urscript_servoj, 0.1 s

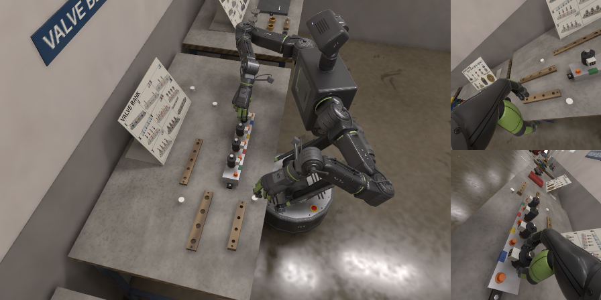R joints 87 43 -86 132 71 -60 34, 346 -23 96, 0 2 -100, 48 88 1, 34, tips 15 21 124, 23 71 125, 6 70 125, -10 43 56, -22 42 51. L joints 118 104 -86 117 90 -85 13, 341 473 217, 1 1 -100, -100 0 -1, 55, tips 15 -12 125, 23 -81 126, 7 -82 125, -10 -40 66, -21 -40 59. Torso joints 346. Base. Camera 562 1020 1212, -7 -60 -80, -99 13 -1
servoj([1.5241, 0.7420, -1.4970, 2.3098, 1.2355, -1.0476, 0.5872]) # right
rq_move(164) # right
set_thumb([0.015, 0.021, 0.124]) # right
set_index([0.023, 0.071, 0.125]) # right
set_middle([0.006, 0.070, 0.125]) # right
set_ring([-0.010, 0.043, 0.056]) # right
set_little([-0.022, 0.042, 0.051]) # right
servoj([2.0679, 1.8102, -1.5015, 2.0378, 1.5626, -1.4835, 0.2233]) # left
rq_move(110) # left
set_thumb([0.015, -0.012, 0.125]) # left
set_index([0.023, -0.081, 0.126]) # left
set_middle([0.007, -0.082, 0.125]) # left
set_ring([-0.010, -0.040, 0.066]) # left
set_little([-0.021, -0.040, 0.059]) # left
set_torso([0.346])
set_base([0.000, 0.000, 0.0000])

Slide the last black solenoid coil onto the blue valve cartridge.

servoj([1.5227, 0.7429, -1.4979, 2.3097, 1.2342, -1.0464, 0.5865]) # right
rq_move(143) # right
set_thumb([0.015, 0.016, 0.124]) # right
set_index([0.024, 0.076, 0.125]) # right
set_middle([0.006, 0.075, 0.125]) # right
set_ring([-0.010, 0.044, 0.055]) # right
rq_move(109) # left
